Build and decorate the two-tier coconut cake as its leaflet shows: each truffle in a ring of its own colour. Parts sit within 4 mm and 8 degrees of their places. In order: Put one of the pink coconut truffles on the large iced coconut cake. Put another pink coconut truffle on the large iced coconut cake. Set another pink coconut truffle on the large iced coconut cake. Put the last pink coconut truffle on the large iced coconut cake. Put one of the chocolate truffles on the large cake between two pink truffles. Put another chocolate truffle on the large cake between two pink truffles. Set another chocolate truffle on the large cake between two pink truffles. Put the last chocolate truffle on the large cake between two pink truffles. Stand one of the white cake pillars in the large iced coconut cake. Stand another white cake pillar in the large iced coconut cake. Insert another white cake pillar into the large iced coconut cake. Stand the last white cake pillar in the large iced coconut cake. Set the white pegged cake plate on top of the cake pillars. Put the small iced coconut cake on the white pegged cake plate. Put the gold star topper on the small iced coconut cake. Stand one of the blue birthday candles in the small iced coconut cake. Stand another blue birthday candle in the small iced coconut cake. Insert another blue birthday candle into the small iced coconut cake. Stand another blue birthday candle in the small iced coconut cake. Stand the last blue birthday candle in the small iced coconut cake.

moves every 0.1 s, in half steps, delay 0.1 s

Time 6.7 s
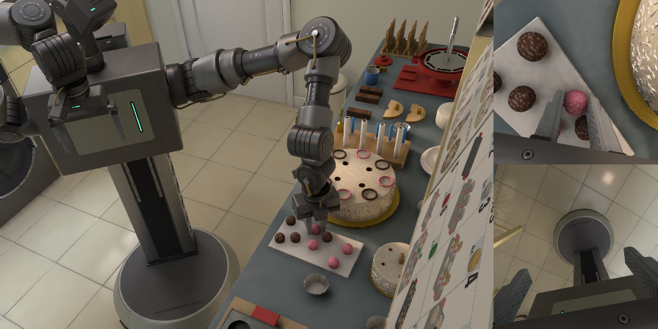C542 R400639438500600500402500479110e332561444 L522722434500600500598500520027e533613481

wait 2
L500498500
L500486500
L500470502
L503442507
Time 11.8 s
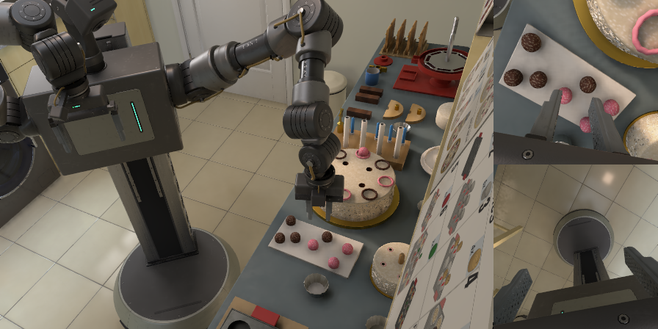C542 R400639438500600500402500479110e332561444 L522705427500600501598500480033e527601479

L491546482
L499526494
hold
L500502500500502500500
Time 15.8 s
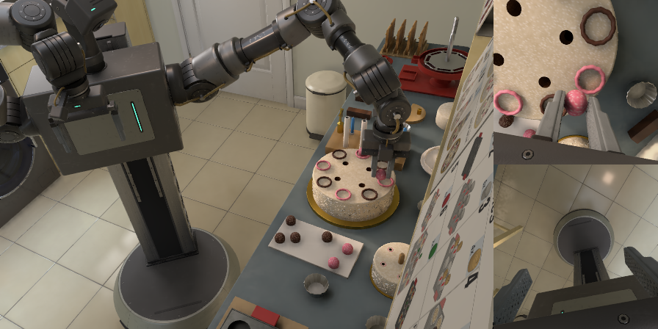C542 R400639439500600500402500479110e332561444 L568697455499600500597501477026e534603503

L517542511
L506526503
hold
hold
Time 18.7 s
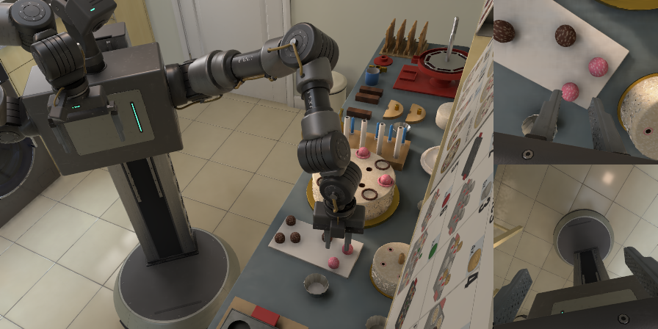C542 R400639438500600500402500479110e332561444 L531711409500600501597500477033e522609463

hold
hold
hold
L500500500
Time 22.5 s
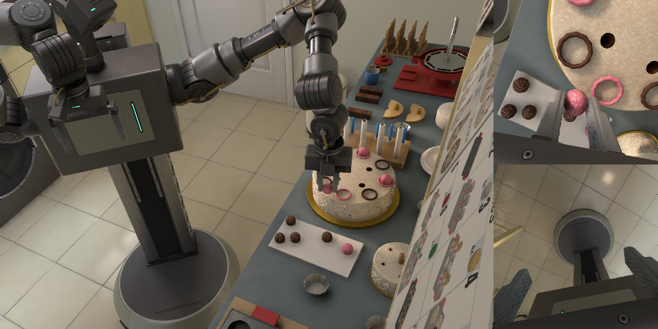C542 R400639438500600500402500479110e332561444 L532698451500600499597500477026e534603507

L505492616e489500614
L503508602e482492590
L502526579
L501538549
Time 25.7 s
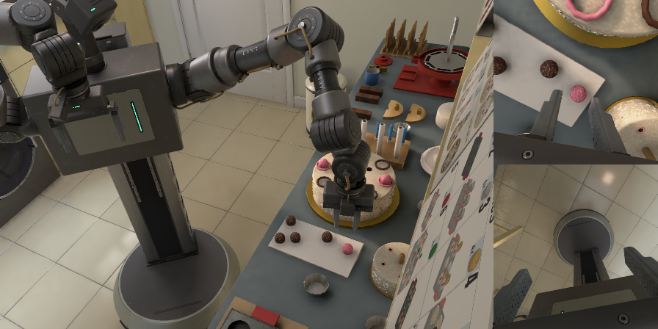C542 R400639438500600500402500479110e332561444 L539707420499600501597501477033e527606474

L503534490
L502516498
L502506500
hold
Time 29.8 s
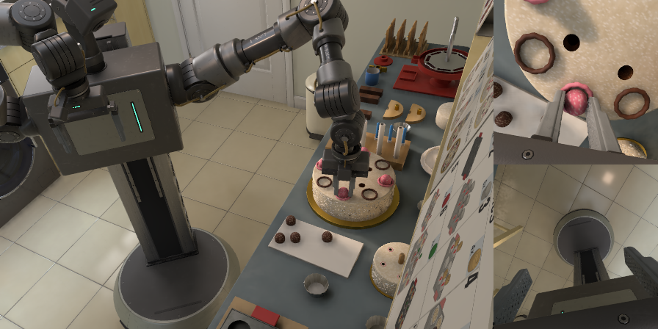C542 R400639438500600500402500479110e332561444 L542704448500600500597500477026e535605503

hold
L500500498500500500507
L500500500
hold
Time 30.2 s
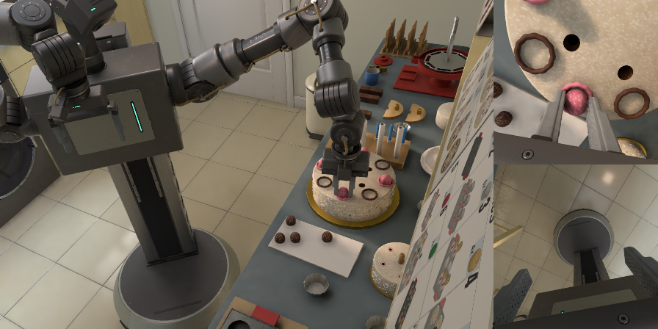C542 R400639438500600500402500479110e332561444 L542704448500600500597500477030e535605503

hold
L500498500
L500488500
L498472500
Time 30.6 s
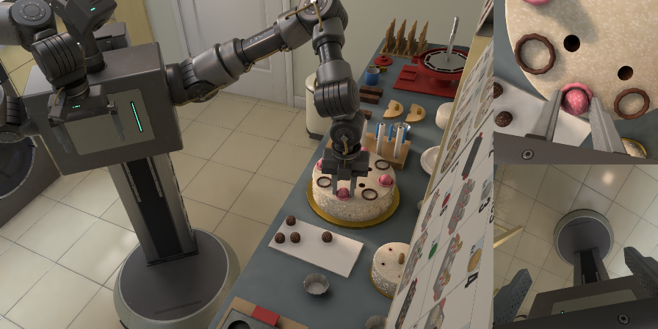C542 R400639438500600500402500479110e332561444 L542704448500600500597500477033e535605503

L492450499
L480438497
L447466492
L415508487
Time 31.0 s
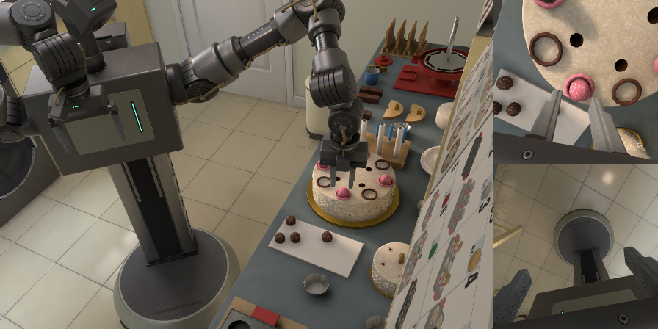C542 R400639438500600500402500479110e332561444 L540695448500600500597500477033e533601505

L397540486
L395548484
L399552487
L403556487
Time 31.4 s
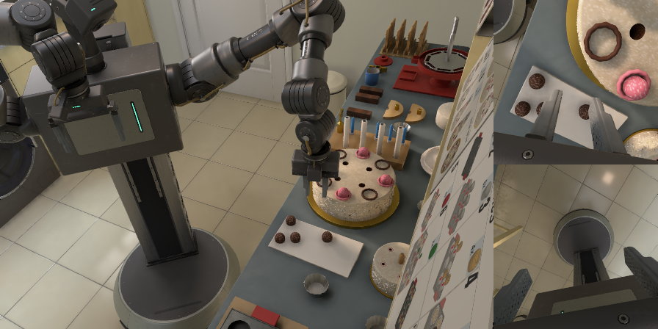C542 R400639438500600500402500479110e332561444 L521701445500600500597500477033e532600499

L421558490
L443558491
L470546495
L486532498
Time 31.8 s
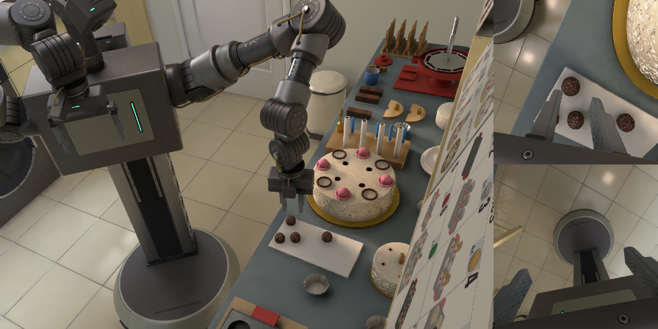C542 R400639438500600500402500479110e332561444 L507712443500600500597500477033e530602486

L496514499
L498506500
hold
L500500500
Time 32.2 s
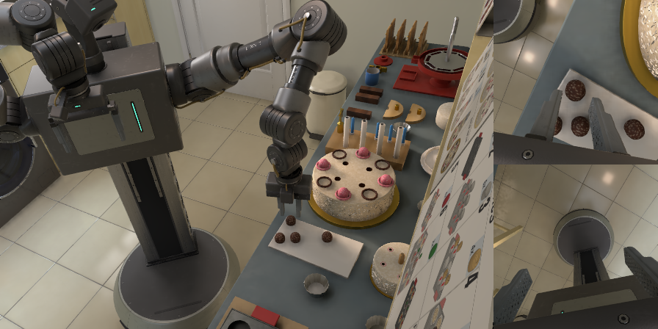C542 R400639438500600500402500479110e332561444 L506715443500600500597500477033e530605483

hold
L500504502
L500512502
L500522502
L500532502
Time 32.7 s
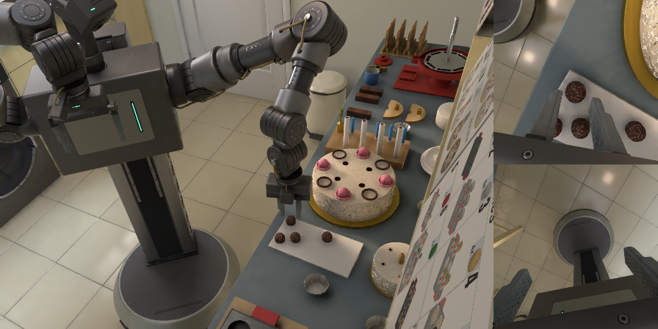C542 R400639438500600500402500479110e332561444 L506716443500600500597500477033e530605483

L500534500
L500528500
L500516500
hold
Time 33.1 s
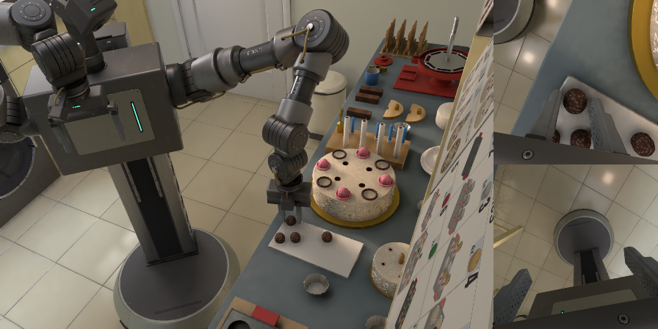C542 R400639438500600500402500479110e332561444 L507722443500600500597500477033e531609480

hold
hold
L500500500500500500497
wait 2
L498500500500500500497
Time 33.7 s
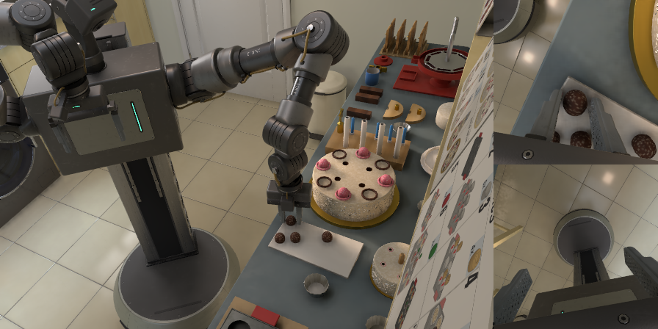C542 R400639438500600500402500479110e332561444 L507722443500600500597500477031e531609480

hold
L500500500500500500497
hold
hold
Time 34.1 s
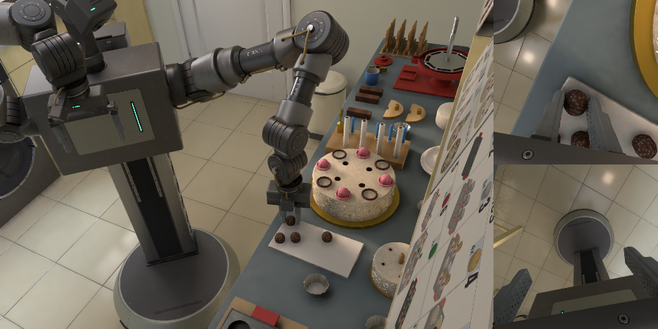C542 R400639438500600500402500479110e332561444 L506722443500600500597500477027e531609480

L500492500
L500476500
L502450502
L504418503
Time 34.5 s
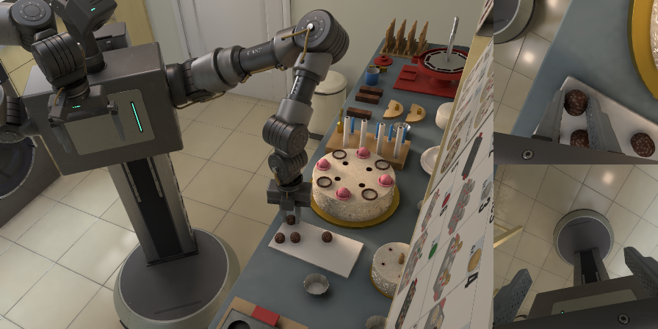C542 R400639438500600500402500479110e332561444 L507721443500600500597500477026e531608481

L523404512
L551406524
L581426539
L602454548
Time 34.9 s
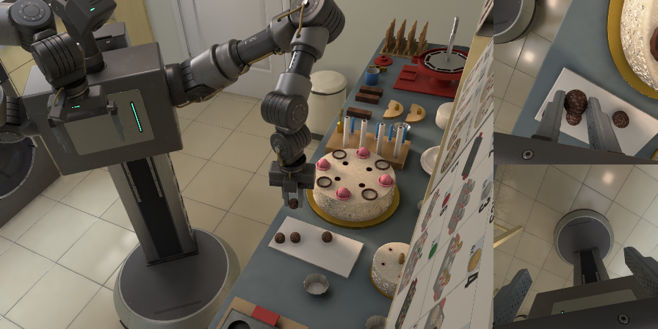C542 R400639438500600500402500479110e332561444 L511705445500600500597500477026e530600493

L612478551
L615488552
L617490552
L617490554
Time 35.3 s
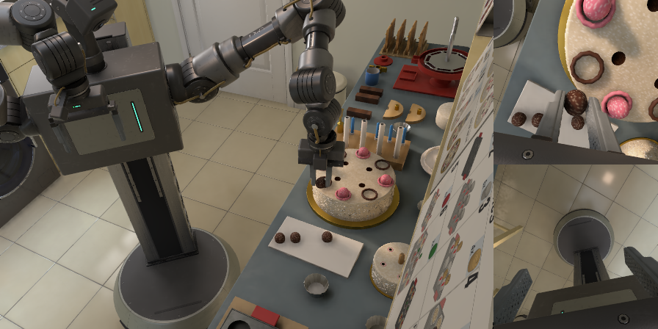C542 R400639438500600500402500479110e332561444 L531698454499600500597501477026e534603511

L617490554
L619490555e499502530
L619494555e497500518
L617496554e499500506
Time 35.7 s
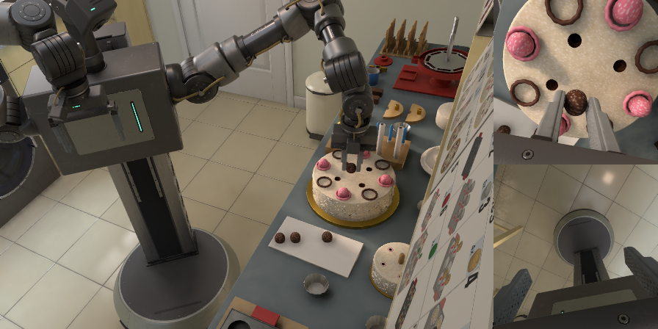C542 R400638438500600500402500479110e332561444 L552696464499600500597501477026e536606520

L600510546
L575530536
L545546521
L521542509
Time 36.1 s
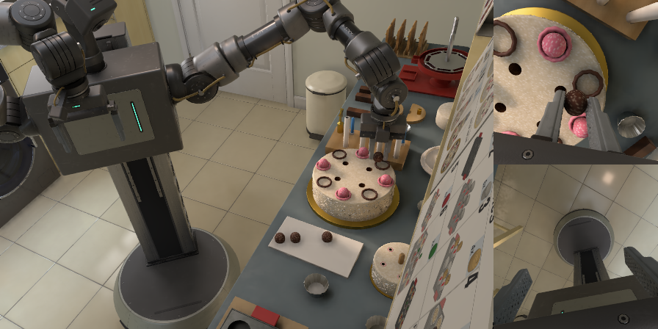C542 R400638438500600500402500479110e332561444 L571698473499600500597501477026e536608521

L506526503
L500512500
hold
hold
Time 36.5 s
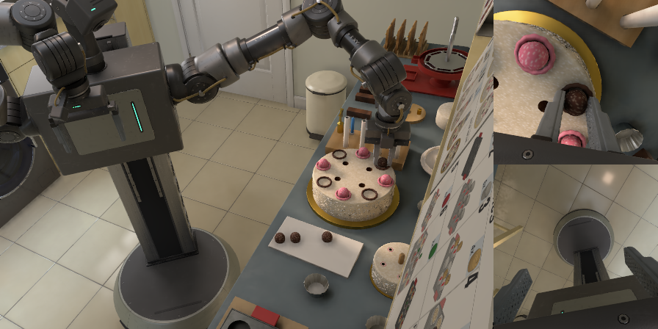C542 R400639438500600500402500479110e332561444 L573704474500600500597500477026e538612520

hold
L500500500500500500507
L500498500
hold
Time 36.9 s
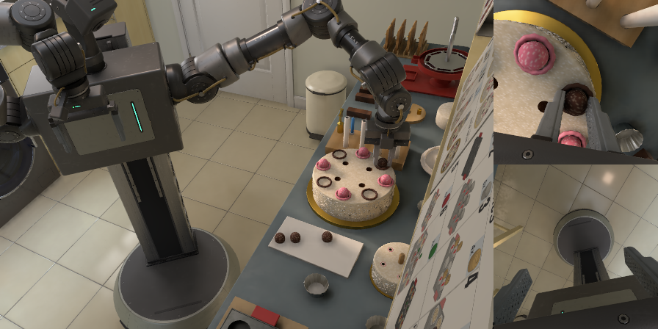C542 R400639438500600500402500479110e332561444 L573704474500600500597500477028e538612520

hold
L500498500
L500486500
L498470500
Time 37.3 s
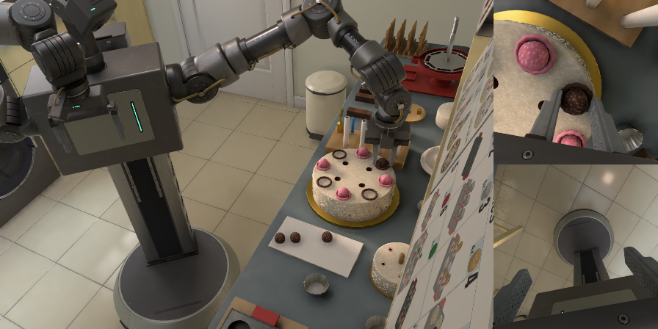C542 R400639438500600500402500479110e332561444 L573704474500600500597500477033e538612520

L491446495500502500500
L476432486500506500500
L446448469500514500500
L416478451500522500500
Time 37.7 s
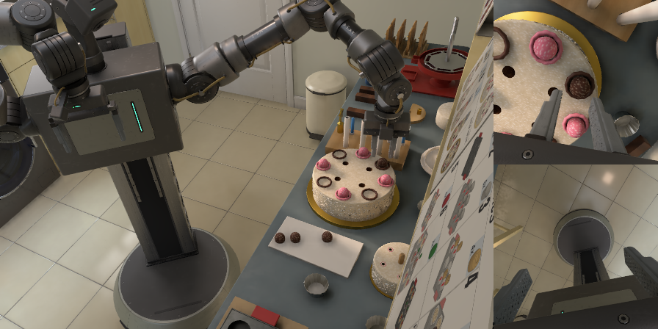C542 R400639438500600500402500479110e332561444 L571694472500600500597500475033e536606520

L398504440500526500500
L396510438500528500500
L394512437500528500500
L394512437500528500500
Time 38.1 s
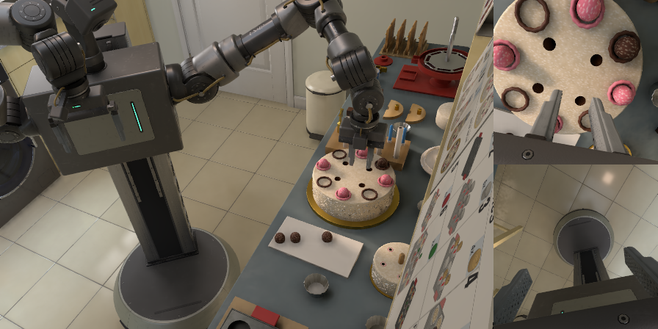C542 R400639438500600500402500479110e332561444 L553694461501600500591500459033e534603518

L394514437500528502500
L394516437500528502500
L396524438500528502500
L398530438498528502500
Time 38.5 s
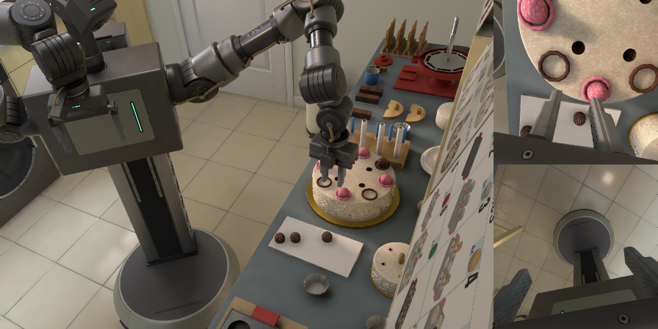C542 R400639438500600500402500479110e332561444 L533696450501600500582500443033e533600507

L400536440498526502500
L400540440498526502500
L402546442500526502500
L407548443500524502500
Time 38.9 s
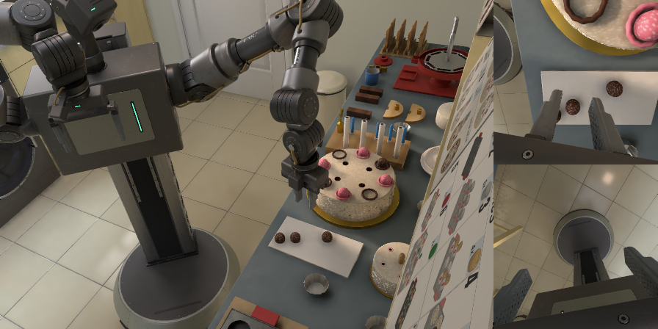C542 R400639438500600500402500479110e332561444 L514703439501600500571499430033e529598491

L418550451500522500500
L437546462500516500500
L459538476498510502500e491530452
L480526487498506502500e507532479
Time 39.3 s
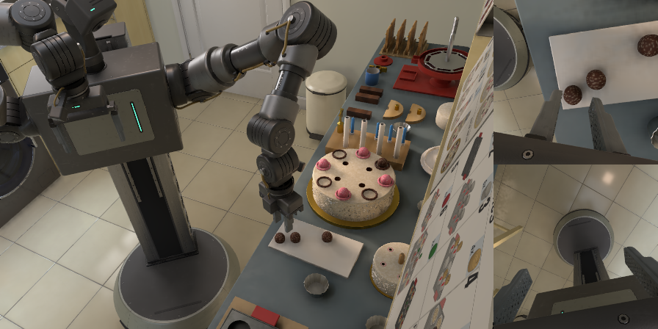C542 R400639438500600500402500479110e332561444 L500712430501600501561500421033e522600472

L492514497
L498506500
hold
hold
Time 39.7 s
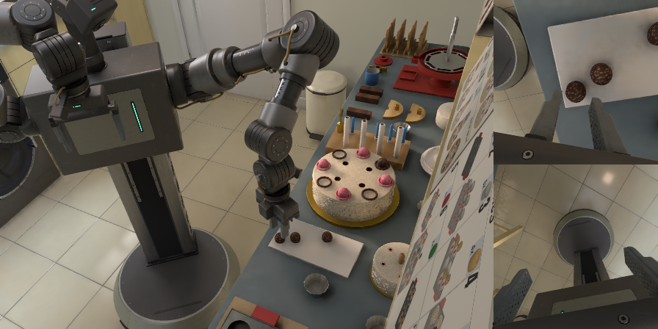C542 R400639438500600500402500479110e332561444 L498715429500600500560500420033e523604469

hold
L502508500
L502518500
L502530500
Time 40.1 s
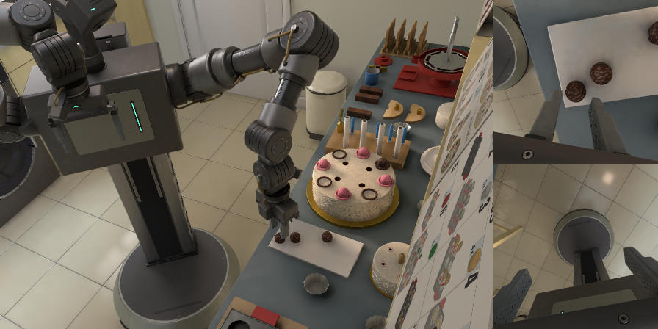C542 R400639438500600500402500479110e332561444 L498716429500600500560500420033e523604469

L500534498
L500530500
L498522500
hold
